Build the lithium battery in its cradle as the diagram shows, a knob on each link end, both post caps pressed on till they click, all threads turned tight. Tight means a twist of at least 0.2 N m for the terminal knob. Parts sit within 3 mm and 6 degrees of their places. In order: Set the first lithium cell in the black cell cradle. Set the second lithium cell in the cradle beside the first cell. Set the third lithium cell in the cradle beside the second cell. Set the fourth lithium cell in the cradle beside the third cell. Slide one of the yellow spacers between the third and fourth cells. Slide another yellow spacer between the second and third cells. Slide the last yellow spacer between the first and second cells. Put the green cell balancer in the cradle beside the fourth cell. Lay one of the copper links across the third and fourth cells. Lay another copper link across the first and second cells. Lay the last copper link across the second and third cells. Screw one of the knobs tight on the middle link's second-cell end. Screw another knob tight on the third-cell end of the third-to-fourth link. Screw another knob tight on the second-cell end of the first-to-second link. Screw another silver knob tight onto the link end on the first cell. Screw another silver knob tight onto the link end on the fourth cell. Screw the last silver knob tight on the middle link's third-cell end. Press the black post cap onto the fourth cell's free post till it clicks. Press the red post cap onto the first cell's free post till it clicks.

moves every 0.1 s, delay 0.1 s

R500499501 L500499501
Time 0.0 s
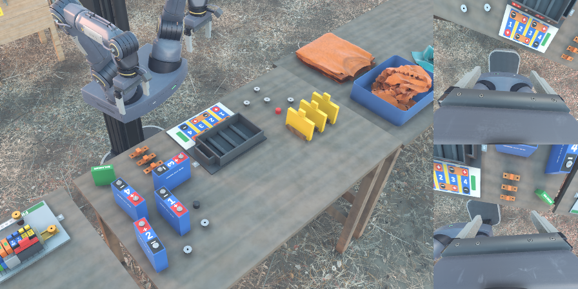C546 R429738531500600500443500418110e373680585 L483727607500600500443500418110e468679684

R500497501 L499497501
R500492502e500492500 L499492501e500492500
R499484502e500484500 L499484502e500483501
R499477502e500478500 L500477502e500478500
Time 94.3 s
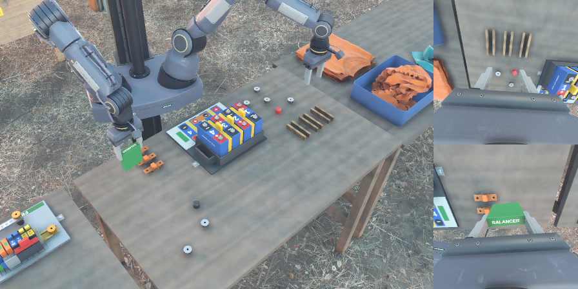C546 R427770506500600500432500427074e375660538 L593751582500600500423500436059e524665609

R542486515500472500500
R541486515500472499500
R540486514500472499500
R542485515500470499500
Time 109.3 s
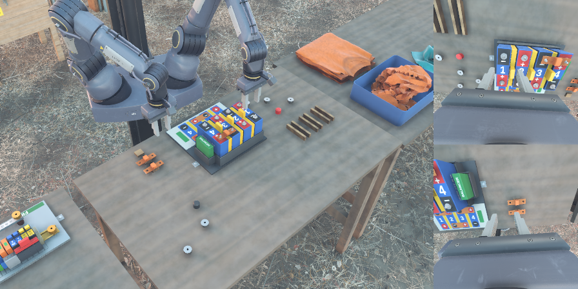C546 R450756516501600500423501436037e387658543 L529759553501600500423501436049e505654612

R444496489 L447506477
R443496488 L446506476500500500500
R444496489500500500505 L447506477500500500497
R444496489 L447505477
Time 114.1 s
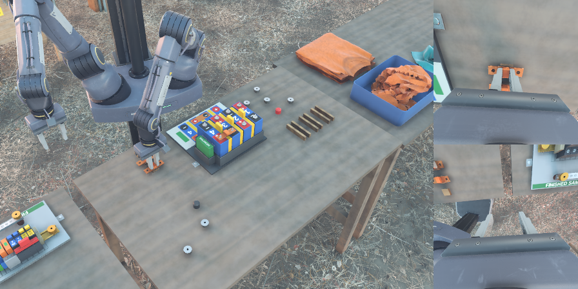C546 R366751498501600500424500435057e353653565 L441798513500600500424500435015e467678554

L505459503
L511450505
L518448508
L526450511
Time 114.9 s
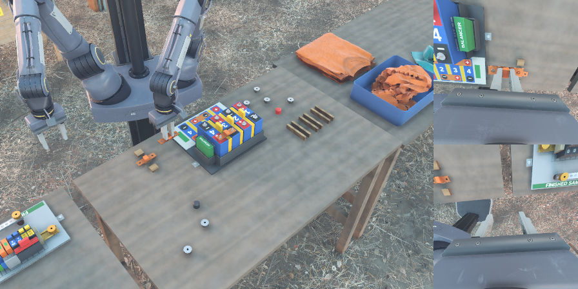C546 R367751498501600500424500435057e353653565 L459765520500600499424499435015e483659577

L554493521
L554497522
L554500522
L554500522
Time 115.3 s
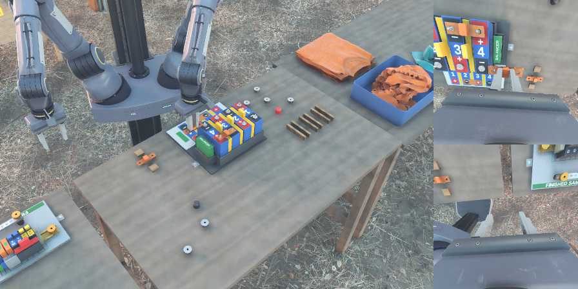C546 R367751498501600500424500435057e353653565 L481762528500600500424499435015e493656588

L553500521
L554500521
L554500521
L554500522
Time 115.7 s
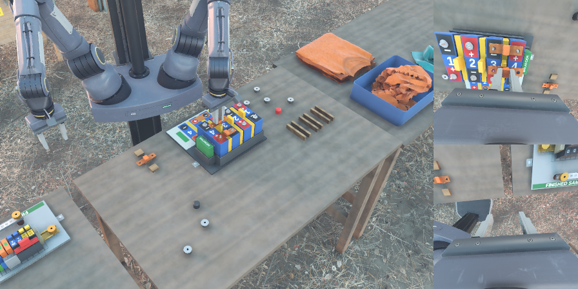C546 R367751498501600500424500435057e353653565 L504762537500600500424499435015e501655598

R500499501 L553500521
L551500520
L542500516
L528500512
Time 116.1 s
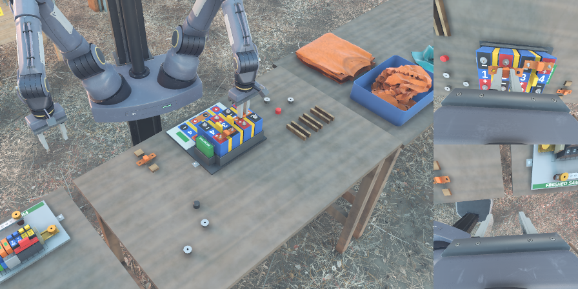C546 R367751498500600500424500435057e353653565 L526762545499600500424499435015e506656604

L514499507
L504499503500501500500
hold
hold
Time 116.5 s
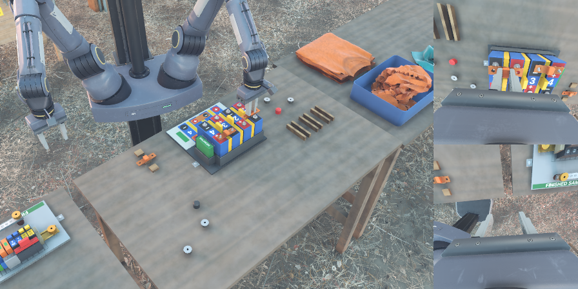C546 R367751498500600500424500435057e353653565 L531763547500600500423500436015e508656605

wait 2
L499499500
hold
L499499500
hold
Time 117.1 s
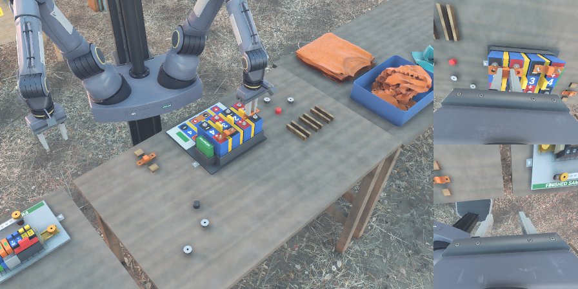C546 R367751498500600500424500435057e353653565 L531762547500600500423500436015e508656605

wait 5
L500506501
L500512502500499499500
L499514502
L499511501500500500500
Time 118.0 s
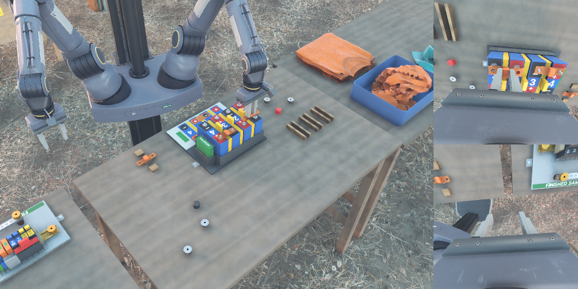C546 R367751498500600500424500435057e353653565 L531765547500600500424500435015e508657603

L500510501
L500509501
L500505501
hold
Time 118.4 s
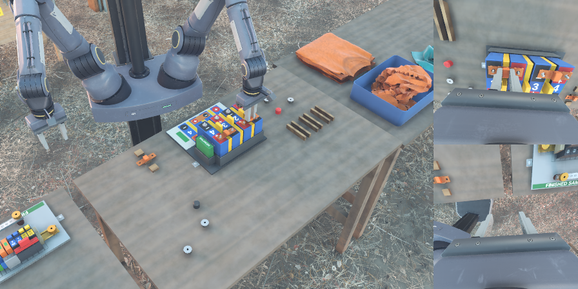C546 R367751498500600500424500435057e353653565 L531770547500600500424500435015e509658600

hold
hold
L500501501500500500510
L500501501500500500508
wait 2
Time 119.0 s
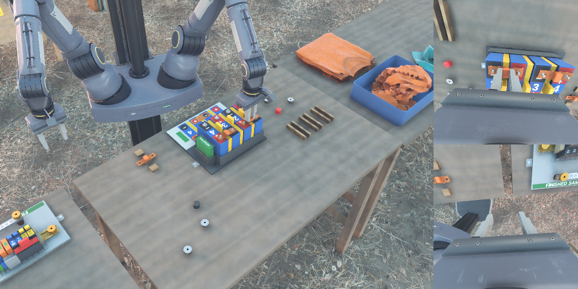C546 R367751498500600500424500435057e353653565 L531770547500600500424500435015e510658600

hold
hold
L499499501
hold
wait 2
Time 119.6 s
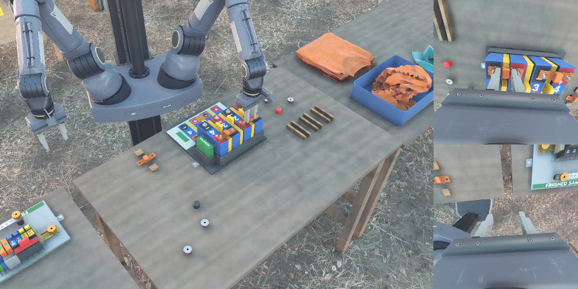C546 R367751498500600500424500435057e353653565 L531770547500600500424500435023e510658600

L499487501
L496475500
L482470496
L465476492500500500503
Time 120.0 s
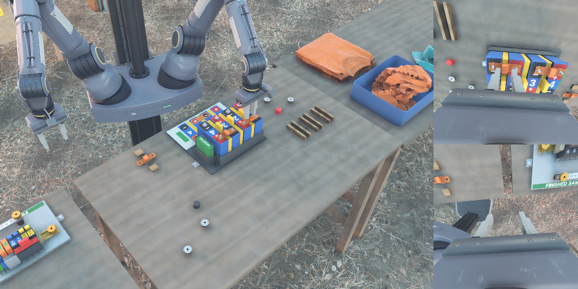C546 R367751498500600500424500435057e353653565 L530764546500600500424500435023e508657603

L451489489
L446501487500500500504
L444508487
L443509486
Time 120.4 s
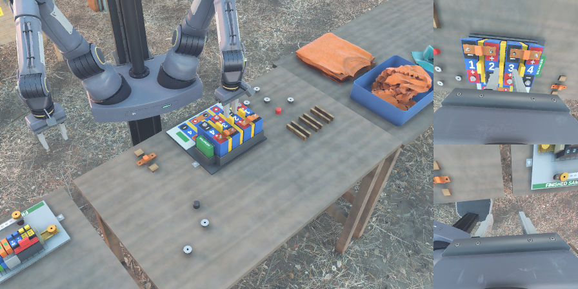C546 R367751498500600500424500435057e353653565 L509761541500600500424500435027e503654604

L442509487
L442508486e488503476
L444507487
L443508486500500500504
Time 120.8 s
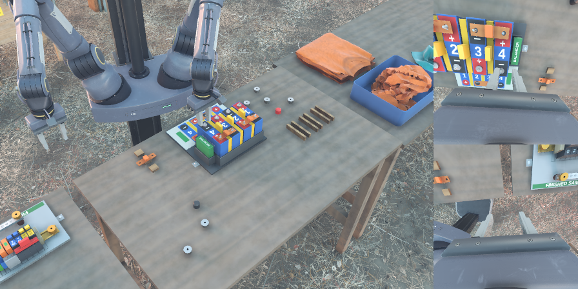C546 R367751498500600500424500435057e353653565 L485764535501600500424501435027e498655595

L444508486
L444508487500500501505
L443508487
L444509487
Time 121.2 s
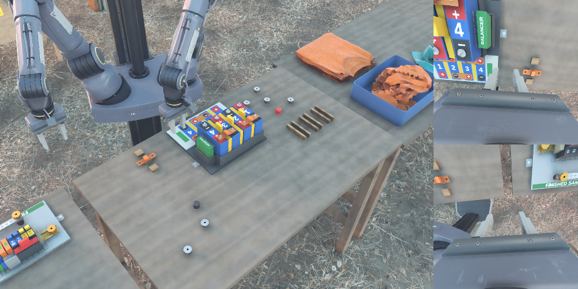C546 R367751498500600500424500435057e353653565 L461768529500600501424501435032e488657583

L445513487499500500500
L448520488
L457533490
L470542493500500501503
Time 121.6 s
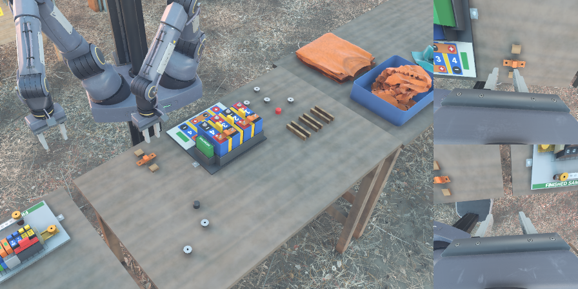C546 R366751498500600500424500435057e353653565 L439775524501600501424501435032e474662572

L484539497
L494529500
L500518501
L501509501499500500500
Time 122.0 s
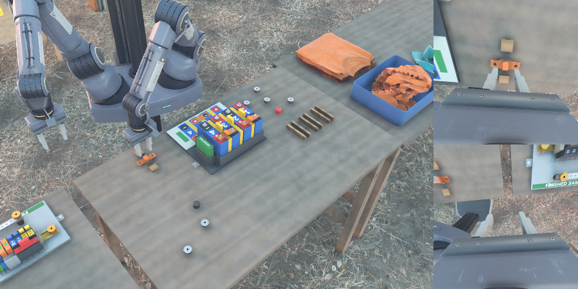C546 R366751498501600500424500435057e353653565 L432790522500600501424501435035e464671562

hold
hold
L501500501
hold
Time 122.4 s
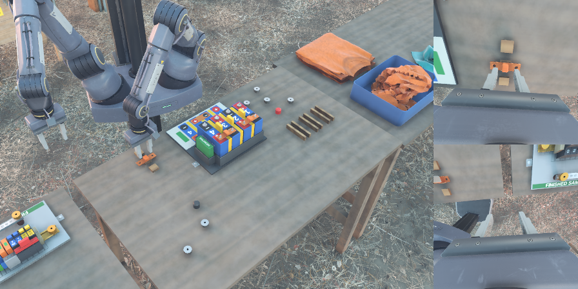C546 R366751498501600500424500435057e353653565 L432792522500600500424500435035e463672561

hold
hold
L501499502
L502499502
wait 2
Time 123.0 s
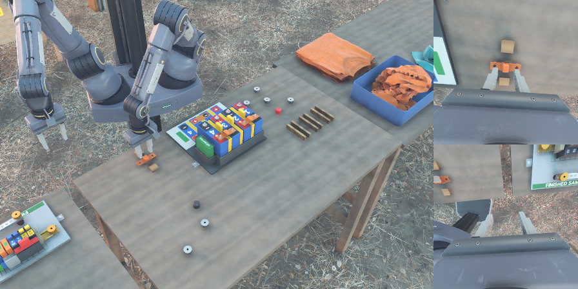C546 R366751498501600500424500435057e353653565 L433792522500600500424500435035e463672561

hold
L500506502
L500513502
L501516502
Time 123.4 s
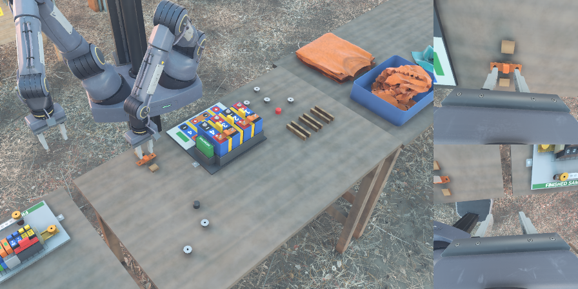C546 R366751498501600500424500435057e353653565 L433794523500600500424500435035e463672560

L501514501
L501508501
hold
hold
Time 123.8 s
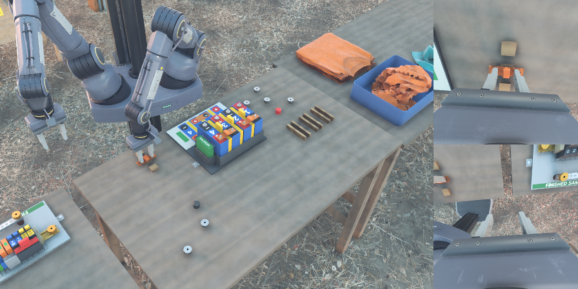C546 R366751498501600500424500435057e353653565 L433798522500600500424500435035e461675558

L500499502500500501465
hold
hold
hold
hold
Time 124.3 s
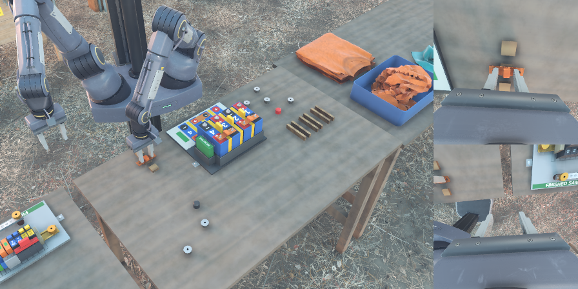C546 R366751498501600500424500435057e353653565 L433798523500600500424500435025e462675557

hold
hold
hold
L501489501
L504477502
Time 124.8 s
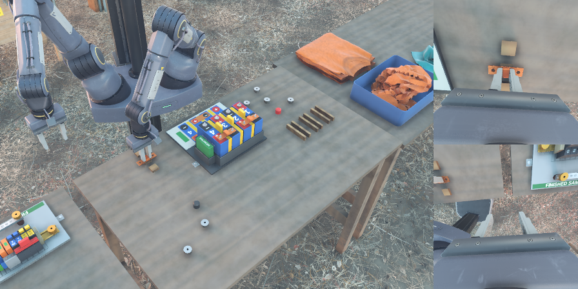C546 R366751498501600500424500435057e353653565 L433798523500600500424500435015e462675557

L512465506
L521461511
L532465516e531476527
L540472519e534479527
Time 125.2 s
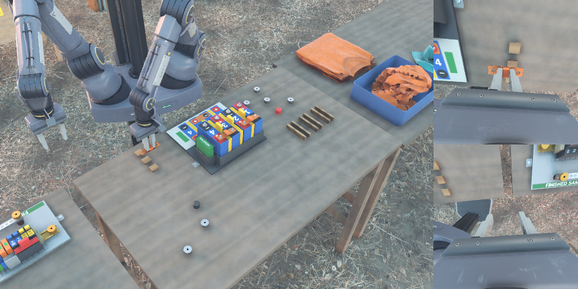C546 R366751498501600500424500435057e353653565 L439784525499600500424499435015e468667565

L546477521e535481530
L546479522500500499500e532484531
L546480522
L545480521
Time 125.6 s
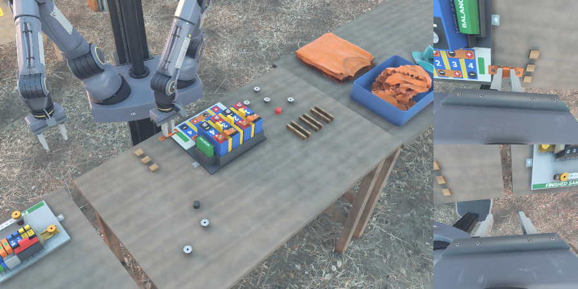C546 R367751498501600500424500435057e353653565 L458774534500600500424500435015e483659578

L545480521
L546479522
L546479522
L546480522
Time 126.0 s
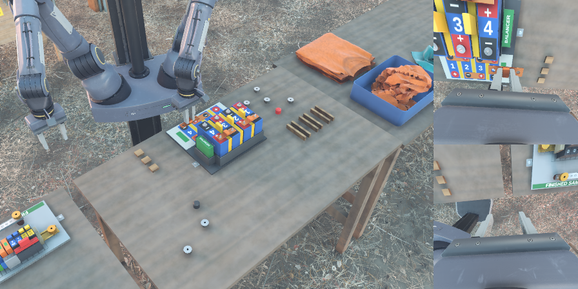C546 R367751498501600500424500435057e353653565 L477766542500600500424500435015e494654594

L545480521
L544481521
L544487521
L540497519
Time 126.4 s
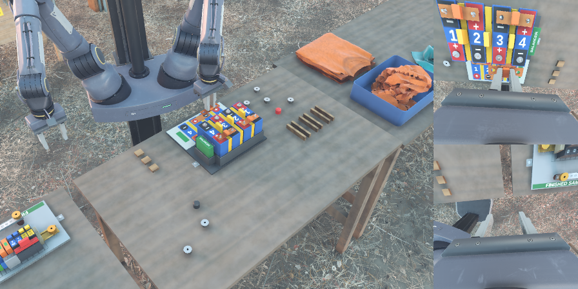C546 R367751498501600500424500435057e353653564 L496758551500600500424500435015e500652611

L526509512
L512516506
L503512502
hold
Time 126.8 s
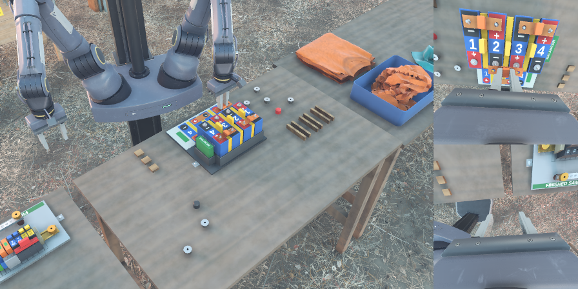C546 R367751498500600500424500435057e353653564 L506762555500600500424500435015e502652614

hold
hold
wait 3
L499500500
hold
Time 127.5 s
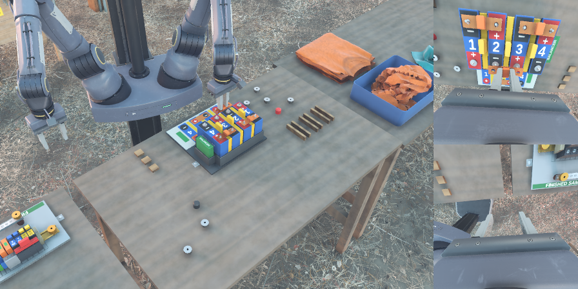C546 R367751498500600500424500435057e353653564 L505762555500600500424500435015e502652614

hold
hold
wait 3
L501506501
L501512501500501500500
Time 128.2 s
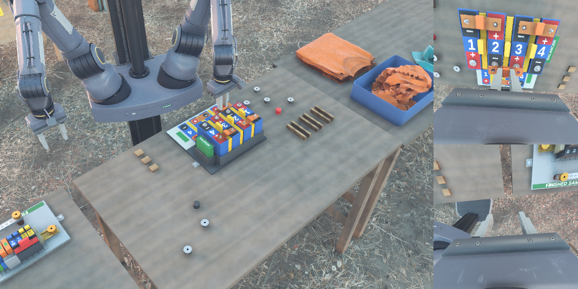C546 R367751498500600500424500435057e353653564 L505763555500600500424500435015e502652614

L501513501
L500511501
L500510501
L500509501
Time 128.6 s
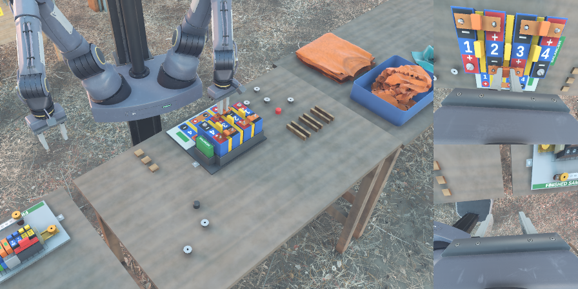C546 R367751498500600500424500435057e353653564 L505768555500600500423500436015e502653609

L500505501
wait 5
L500501501500500500510
L500501501500500500508
hold
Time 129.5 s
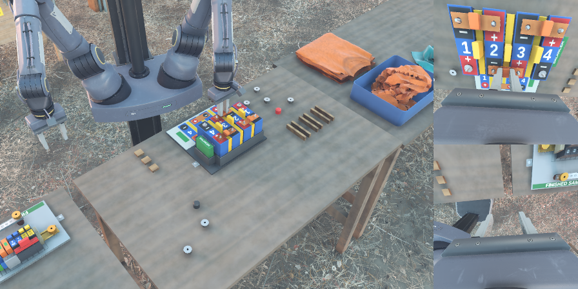C546 R367751498500600500424500435057e353653564 L506770555500600500423500436015e503653607

hold
hold
hold
hold
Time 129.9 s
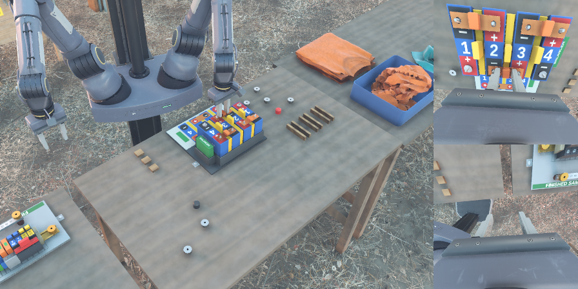C546 R367751498500600500424500435057e353653564 L506770555500600500423500436023e503654607

hold
hold
L500489501
L500479501
L499475501
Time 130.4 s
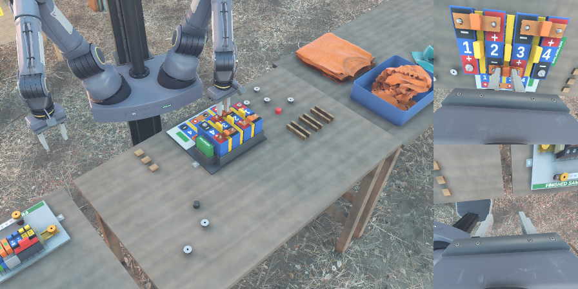C546 R367751498500600500424500435057e353653565 L506767555500600500423500436023e503653608

L499478501
L500487501
hold
hold
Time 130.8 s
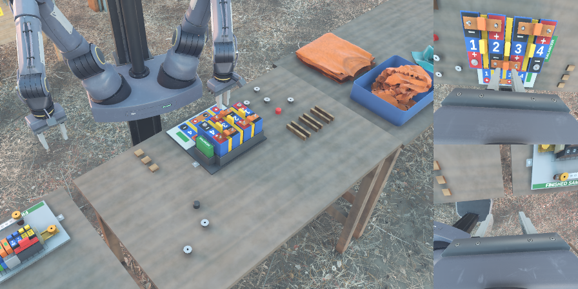C546 R367751498500600500424500435057e353653564 L506760555500600500423500436023e501652615

hold
hold
B500500506
B500500517
B500500530
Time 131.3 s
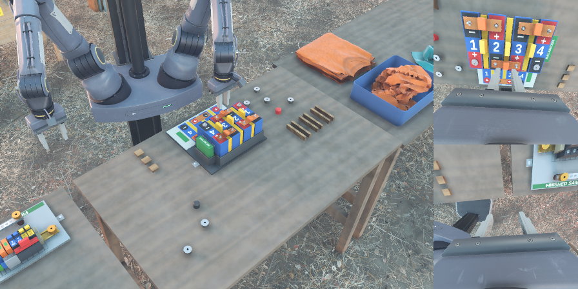C546 R367751498501600500424500435057e353653564 L506760555500600500424500435023e501652616

B500500542
B500500553
B500500563
B500500571
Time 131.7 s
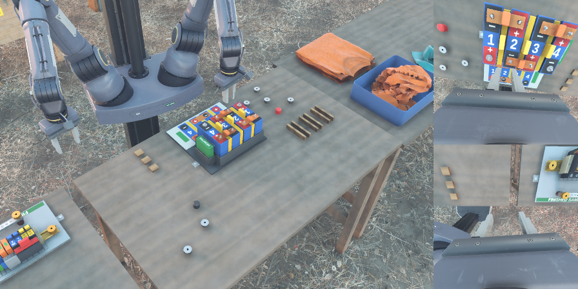C546 R384751491501600500434500425057e362653554 L513760567500600500433500426023e500652629

B500501575
B500501578
B500500578
B500500579
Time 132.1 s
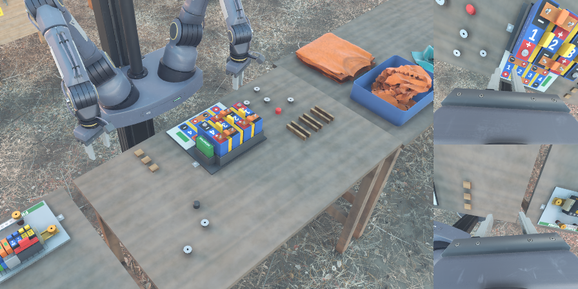C546 R409751487501600500449500414057e374653546 L521760586500600500449500414023e498652642

B500500576
B501500569
B501500562
B500501553
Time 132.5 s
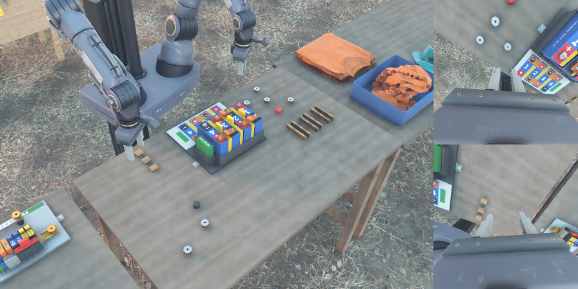C546 R437751488500600500469500405057e390653537 L526760610500600500469500405023e490652659

B500501541
B500500531
B500500518
hold
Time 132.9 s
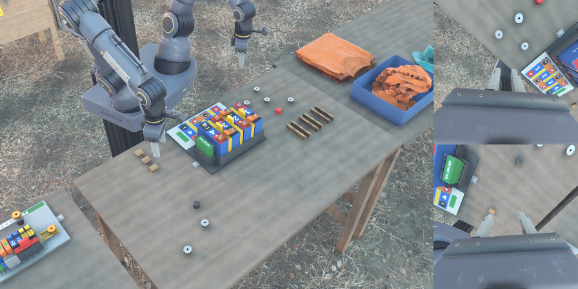C546 R454751492500600500482500402057e401653534 L526760623500600500481500402023e484652667

hold
hold
hold
L504507501500497500503
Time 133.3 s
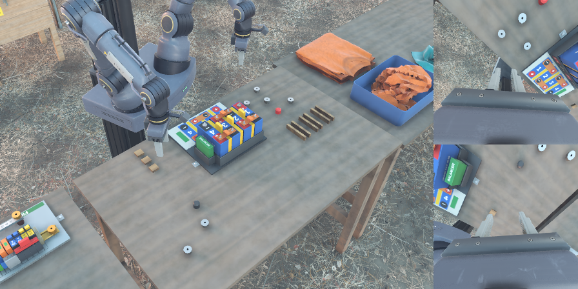C546 R456751492501600500483500401057e402653534 L526760625500600500482500402023e484652668

L509516502500494500507
L516527503500490500500
L521534503500487500507
L523538503499486500500
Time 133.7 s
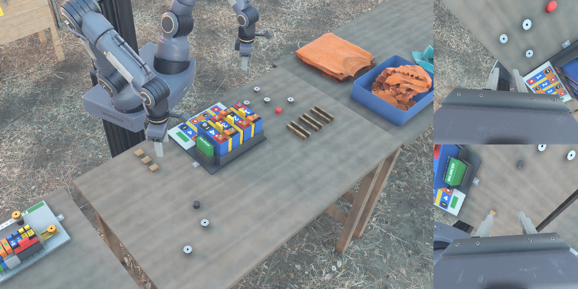C546 R456751492501600500483500401057e402653534 L531769625499600500493500400035e489653664

L524539503499485499505
L523537503500486499500
L522535503500487499500
L517528503500489500500
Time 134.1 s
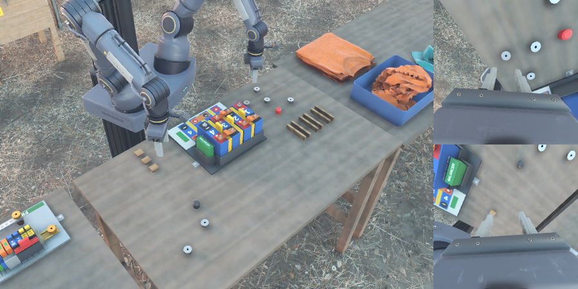C546 R456751492501600500483500401057e402653534 L541785626500600500514500401040e504660654

L512519502500492500500
L506511502
L501507501500499499503
hold
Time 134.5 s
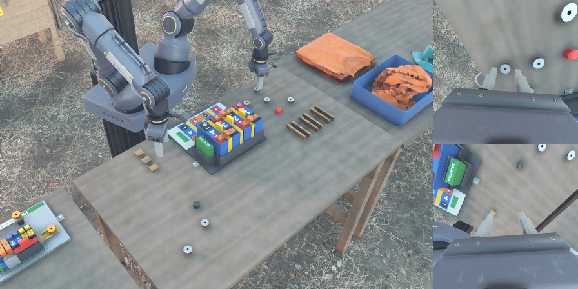C546 R456751492501600500483500401057e402653534 L546793627499600500523500403040e512666649

hold
hold
L499499500500500500503
hold
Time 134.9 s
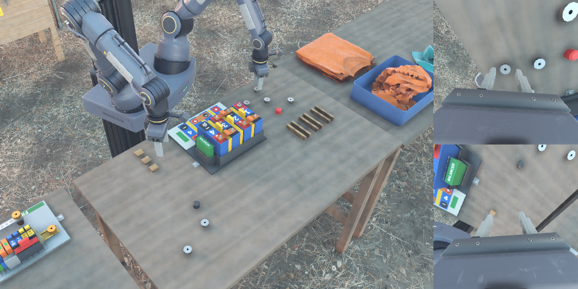C546 R456751492501600500483500401057e402653534 L545793626500600500523500403043e512667648

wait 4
L499500502
hold
hold
hold
L499501501499496500500
